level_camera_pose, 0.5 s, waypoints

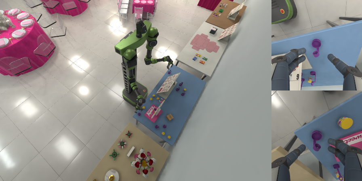R 73 1641 480, 11 97 -19, 87 0 50, 59, tips 0 -38 145, 12 37 146, -12 37 146. L 641 1620 1281, 15 96 -23, 83 0 56, 58, tips 0 38 146, 12 -37 146, -12 -37 146. Base. Camera 1746, 1 89 45, 100 -2 0
R518910370511597481587500550059t500500500i500500500m500500500 L660905570515596477583500556058t500500500i500500500m500500500 B500500500

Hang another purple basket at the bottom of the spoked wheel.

R520932366511597480586500551059 L660905570515596477583500556059
